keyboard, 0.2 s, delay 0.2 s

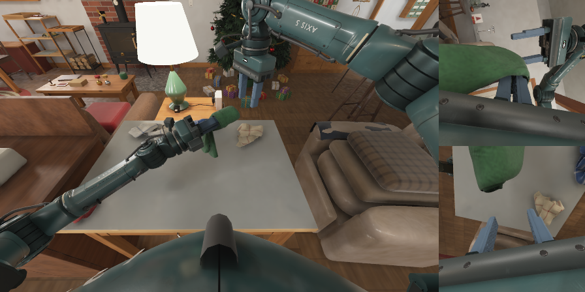R 84 235 433, 1 100 0, -47 0 88, 50. L 3 273 380, 87 -23 44, -4 -92 -40, 5. Base. Head 0 45. Camera 1320, 0 71 71, 100 0 0

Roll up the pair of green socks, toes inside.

L> d9 f2 s7 k1 e2 j3 x1
